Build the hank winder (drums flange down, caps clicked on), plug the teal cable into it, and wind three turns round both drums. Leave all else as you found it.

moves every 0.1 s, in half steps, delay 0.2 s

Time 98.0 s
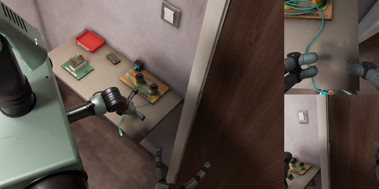C554 R532713349538493592592496461126t500425646i512574647m488574647e439715260 L497774431534587536573500432040t500529630i512473630m488472631e405720377

hold
hold
hold
hold
hold
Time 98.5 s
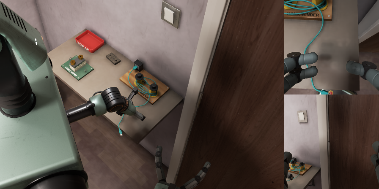C554 R532713349538493592592496461126t500425646i512574647m488574647e439715260 L497774431534587536573500432040t500529630i512473630m488472631e405720377

hold
hold
hold
hold
hold
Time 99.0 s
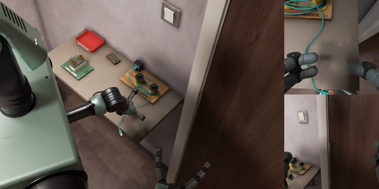C554 R532713349538493592592496461126t500425646i512574647m488574647e439715260 L497774431534587536573500432040t500529630i512473630m488472631e405720377

done
